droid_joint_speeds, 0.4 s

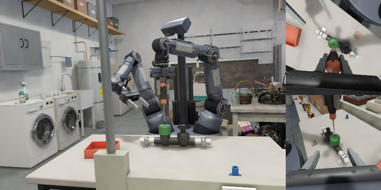R joints -6 -11 -27 123 40 62 73, 353 -195 188, 37 76 -53, 90 -44 0, 77. L joints -44 38 3 58 -16 98 74, 421 -71 266, 0 0 -100, -45 89 0, 32. Torso joints 413. Base. Camera 1521 81 373, -97 -22 -10, -22 97 -5

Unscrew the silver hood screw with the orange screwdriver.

[0.00, 0.00, 0.00, 0.00, 0.00, 0.00, 0.00, 0.30, -0.20, 0.01, -0.38, -0.01, 0.19, -0.04, 1.68, 0.78, 0.000, 0.000, 0.000, 0.000]
